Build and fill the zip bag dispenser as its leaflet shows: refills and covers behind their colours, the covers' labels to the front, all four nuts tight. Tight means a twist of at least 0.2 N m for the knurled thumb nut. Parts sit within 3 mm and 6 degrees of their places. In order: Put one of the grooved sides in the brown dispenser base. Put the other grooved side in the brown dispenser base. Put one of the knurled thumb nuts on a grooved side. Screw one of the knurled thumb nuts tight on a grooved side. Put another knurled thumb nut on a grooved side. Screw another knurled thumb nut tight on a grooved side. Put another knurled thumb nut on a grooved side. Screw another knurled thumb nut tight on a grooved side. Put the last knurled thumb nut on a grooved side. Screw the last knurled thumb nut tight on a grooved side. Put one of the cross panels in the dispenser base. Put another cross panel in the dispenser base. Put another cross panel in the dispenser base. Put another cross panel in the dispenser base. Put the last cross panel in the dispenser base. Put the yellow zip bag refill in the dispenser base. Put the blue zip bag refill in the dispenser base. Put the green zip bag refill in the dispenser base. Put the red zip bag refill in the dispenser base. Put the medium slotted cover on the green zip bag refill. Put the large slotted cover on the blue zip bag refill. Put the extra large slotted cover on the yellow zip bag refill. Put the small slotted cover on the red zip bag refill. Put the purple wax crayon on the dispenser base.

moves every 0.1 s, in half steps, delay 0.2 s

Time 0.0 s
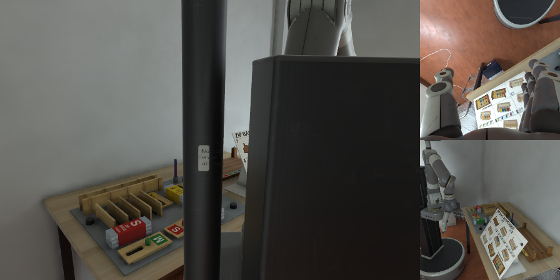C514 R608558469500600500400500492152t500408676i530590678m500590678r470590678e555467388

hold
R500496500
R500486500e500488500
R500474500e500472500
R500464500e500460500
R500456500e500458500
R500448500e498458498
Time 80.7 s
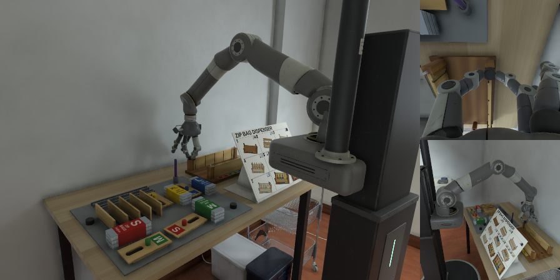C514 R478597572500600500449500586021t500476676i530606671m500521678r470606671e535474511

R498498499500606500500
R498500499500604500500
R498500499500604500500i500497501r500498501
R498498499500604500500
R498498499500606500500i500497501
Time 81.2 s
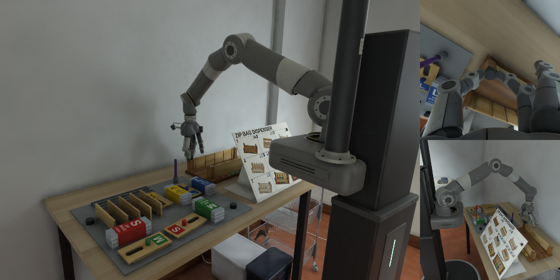C514 R478597572500600500546500589022t500477676i530599675m500521678r470599675e528475504

R500500500500606500500i500497501r500499500
R500500500500606500500
R500498500500604500500r500499500
R500498500500604500500r500497501
R501500498500604500500
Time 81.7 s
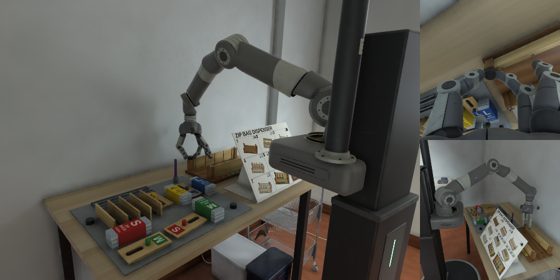C514 R478597572500600500600500508022t500477676i530595676m500522678r470597675e521478498

R500500497500604500500
R498498499500606500500
R498500499500606500500
R500500500500600500500
R501500498501582498500
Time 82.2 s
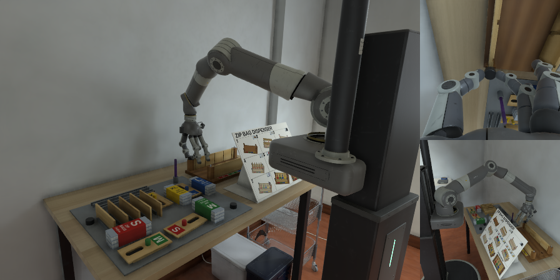C514 R478597571499600500559500419022t500477676i530595676m500522678r470595676e515484491

R506500502501558498500
R507500503500532500500
hold
R509500502
hold
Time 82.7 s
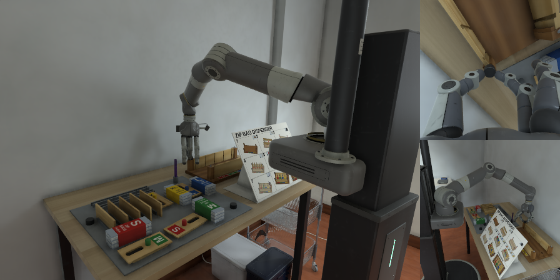C514 R477597571499600500516500401020t500477676i530595676m500520678r470595676e512488487

Rt500506498m500492497
R509500502500498497500t500502499m500497499
R509498502500490497500t500499500m500501500
R509490502497460497500t500498500m500502500
R507482503493426497500t500497500m500503500
R505484504493408497500t500497500m500503500
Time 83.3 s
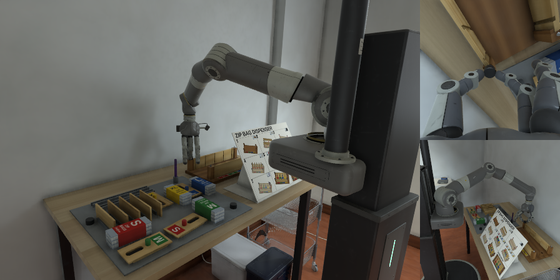C514 R478596571500600499529499404024t500474676i530595676m500522678r470595676e513487489

R500494500497400497500i500512494m500503500r500513494
R497498497500398500500i500520489r500517491
R498498499500404500500i500520488r500520487
R500500500500438500500i500516489m500501500r500517488
R502500501500474500500i500511492r500513490
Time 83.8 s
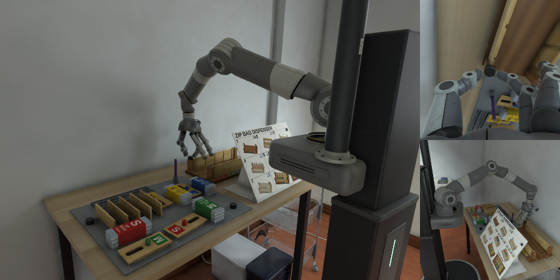C514 R478594571504600499594496466030t500472676i530613667m500525678r470611668e518481494

R500500500i500507494
Rr500502498
R500500500500500500500i500503497r500503497
Rr500504496
Rt500505500i500503498m500496500r500503497
R503500503t500506500m500495500r500503497
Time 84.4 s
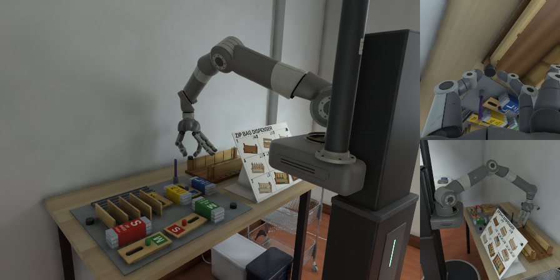C514 R478594572504600499597495477031t500472676i530622659m500526678r470621660e518481495

R505500504t500506500m500495500
Rt500506500m500495500
Rt500506500m500495500
Rt500506500m500495500
Rt500506500m500495500
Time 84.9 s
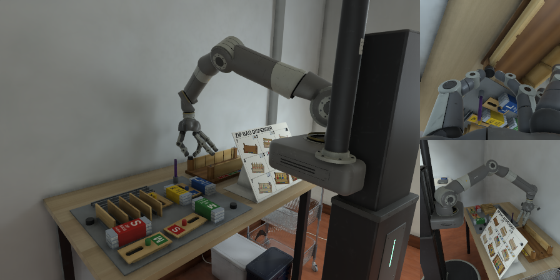C514 R478594572504600499597496477016t500480676i530624657m500519678r470620661e519481495

Rt500500499m500495500
Rm500495500
Rt500502499m500499499
R500502500t500511496i500497503m500488494r500502498
R500506500t500519493i500493506m500476488r500499501
R500510500t500523490i500493506m500467482r500495504
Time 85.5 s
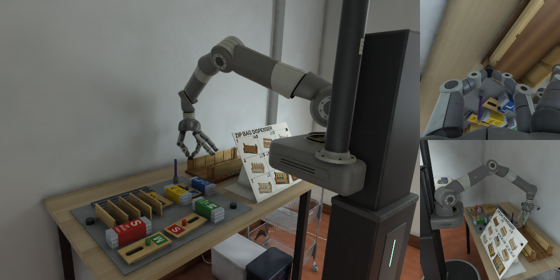C514 R479594572504600499597495477007t500484675i530624657m500514678r470620661e519481495

R498516499i500492506r500493505
R498520499500502500500i500492506r500493505
R498522499500518500500i500492506r500492505
R498522499498534499500i500492505r500492505
R498522499498546499500i500492505r500492505
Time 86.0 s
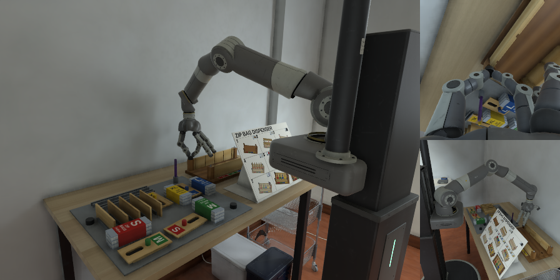C514 R479594572504600500596496472004t500487674i530612667m500514678r470611668e518481495

R500522497500550500500i500492505r500492504
R500522497499552502500i500492505r500494503
R500520500497550500500t500519491i500493503r500495502
R500522500498546499500i500496502r500495502
R500522497498542499500i500497501r500495502
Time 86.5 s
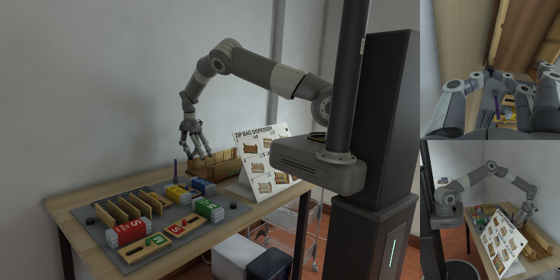C514 R479594572502600497576496435004t500487674i530600674m500515678r470600674e516484494

R498520496498536499500i500496501
R498520499498532499500
R500522500498520499500
hold
hold
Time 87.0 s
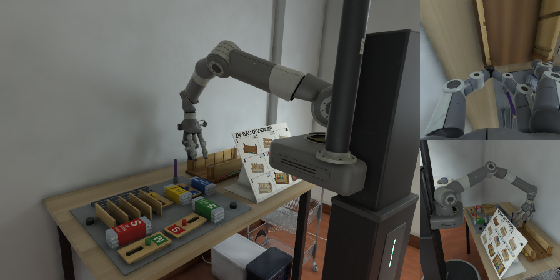C514 R478594572502600497555496416004t500487674i530594676m500515678r470595676e515485492

R500514500t500516492i500503499m500470484r500502499
R500506500t500503497i500512494m500486492r500513493
R501496498t500489501i500522488m500505499r500522487
R503480497500500500500t500484502i500521487m500512500r500521487
R507456488500482500500t500483502i500516489m500515501r500515490
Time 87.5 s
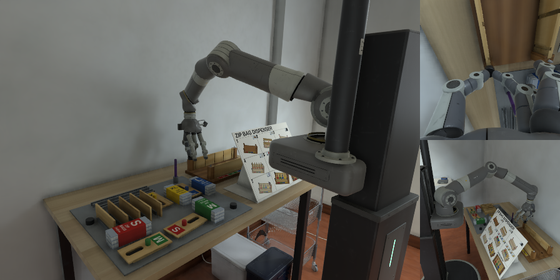C514 R479594571502600496554495416005t500485674i530606670m500514677r470607670e515485492

R514444473500456500500t500490501i500511491m500510501r500510492
R524456450502426501500t500496500m500503500
R535476434500402500500
R537488425500394500500r500504496
R536492429500392500500
